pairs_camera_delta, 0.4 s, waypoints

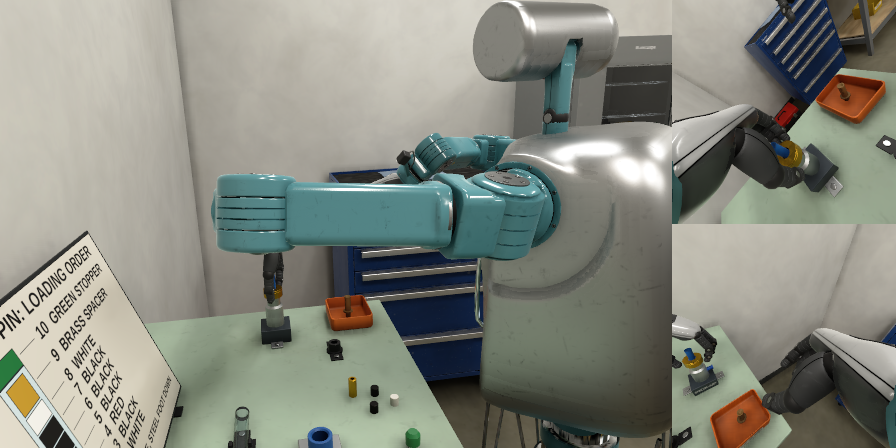R 60 4 1095, -39 91 -11, -63 -18 76, 32, tips 15 14 125, 15 79 126, 6 43 74. L -128 134 995, 4 97 25, -5 26 -97, 44, tips 16 -17 124, 21 -76 125, 4 -76 125. Base. Camera 493, -4 -96 -27

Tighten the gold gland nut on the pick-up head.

R: position x=+0 y=+0 z=+0 grip=+1 thumb thumb_x=+0 thumb_y=+0 thumb_z=+0 index index_x=+0 index_y=+0 index_z=+0 middle middle_x=+0 middle_y=+0 middle_z=+0 | L: position x=+1 y=+0 z=+0 rotation rx=-1.3 ry=-33.2 rz=-9.4 grip=+1 thumb thumb_x=+0 thumb_y=-1 thumb_z=+0 index index_x=+0 index_y=+0 index_z=+0 middle middle_x=+0 middle_y=+0 middle_z=+0 | base forward=+0 left=+0 turn_left=+0.0
